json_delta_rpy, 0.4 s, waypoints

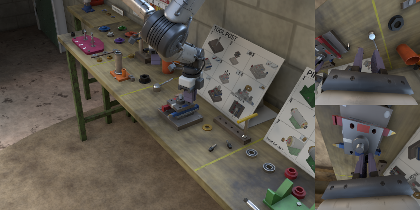R 30 -32 102, 0 0 -100, 94 33 0, 9. L 39 214 164, 0 0 -100, 61 79 0, 24. Base. Camera -717 -904 818, 47 69 -55, 82 -57 -1

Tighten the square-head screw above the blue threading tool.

{"right": {"position": {"x": 0.1, "y": 1.3, "z": -0.1}, "rotation": {"roll": 0.0, "pitch": 0.1, "yaw": 0.0}, "grip": 0.21}, "left": {"position": {"x": -0.2, "y": 0.3, "z": -0.1}}}
